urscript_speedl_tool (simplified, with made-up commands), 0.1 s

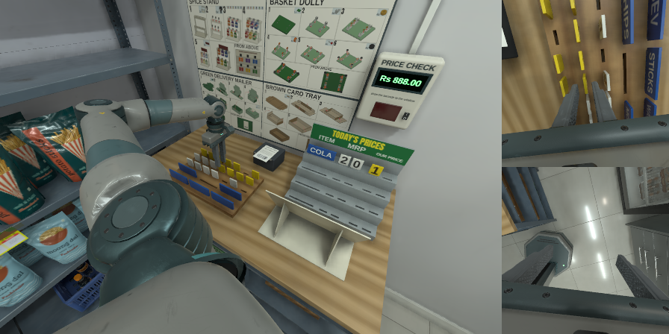R 552 288 -196, 0 100 0, 54 0 -84, 128. L -138 560 689, 0 100 0, -54 0 -84, 27. Base. Head 57 41. Camera 639, 0 65 76, 100 0 0

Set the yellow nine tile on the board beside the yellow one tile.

right: speedl(in_tool([0.000, 0.000, 0.000, 0.00, 0.00, 0.00]), a=5)
right: rq_move(0)
left: speedl(in_tool([0.001, -0.004, 0.072, 0.00, 0.00, 0.00]), a=5)
left: rq_move(201)
set_base([0.000, 0.000, 0.00])
set_head([0.00, 0.00])
